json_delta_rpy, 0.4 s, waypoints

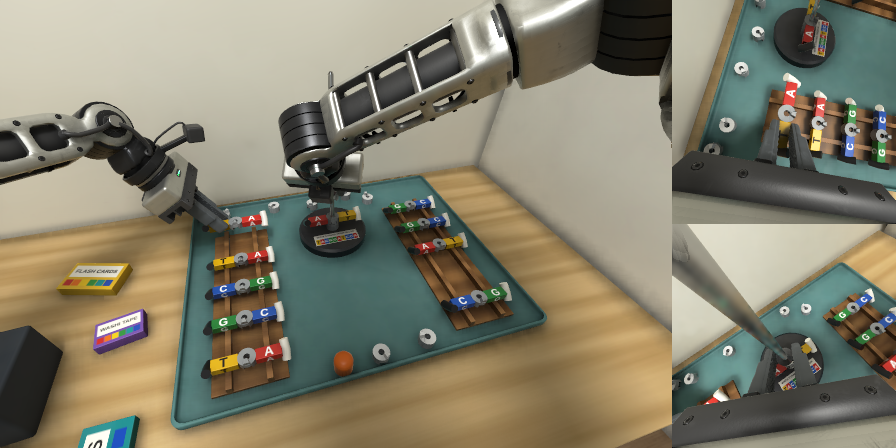R 561 -104 116, 60 -23 -77, -36 -93 0, 22. L 564 99 74, 2 -51 -86, -100 -5 0, 15. Base. Head -12 42. Camera 122 -18 428, 73 -16 -66, -21 -98 0

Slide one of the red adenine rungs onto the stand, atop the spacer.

{"right": {"position": {"x": -0.1, "y": 0.3, "z": -35.9}, "rotation": {"roll": 0.0, "pitch": -0.1, "yaw": 0.0}, "grip": 0.00}, "left": {"position": {"x": 0.1, "y": -0.2, "z": 0.2}, "grip": 0.00}, "base": {"forward": -0.1, "left": 0.0, "turn_left": 0.0}}
